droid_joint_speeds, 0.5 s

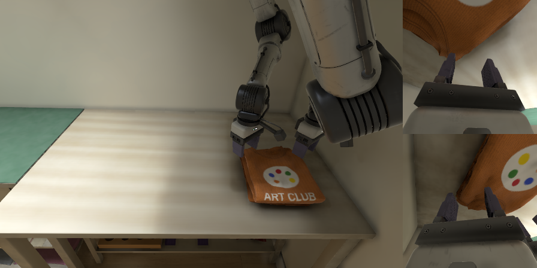R joints 34 3 -84 67 39 -74 -63, 365 49 882, -5 -2 -100, -73 -68 5, 56. L joints 38 17 -118 101 25 -73 63, 174 37 882, 5 3 -100, -73 -68 -6, 56. Torso joints 710. Base. Camera 56 -512 1308, -4 82 -57, 100 7 3

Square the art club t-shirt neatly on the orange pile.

[-0.08, -0.07, 0.16, -0.11, -0.08, -0.04, 0.51, 0.48, 0.14, -0.05, -0.22, -0.01, 0.01, 0.12, -0.44, 0.48, 0.000, 0.000, 0.000, 0.000]
